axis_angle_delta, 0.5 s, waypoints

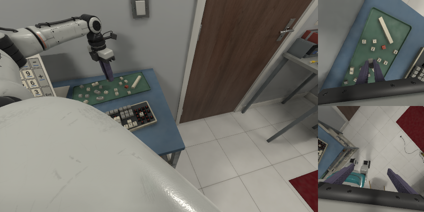R 314 -200 1265, 0 0 -100, 0 -100 0, 128. L 380 632 920, 0 1 -100, 10 -100 -1, 17. Base. Head 41 49. Camera 129 52 1337, 50 44 -75, 66 -75 0

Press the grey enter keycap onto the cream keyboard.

right position: 0.0 0.0 0.0
left position: -0.9 -18.8 0.9; rotation: -0.02 0.00 1.00 33.4; gripper: 0.9
base: 0.0 0.0 0.0
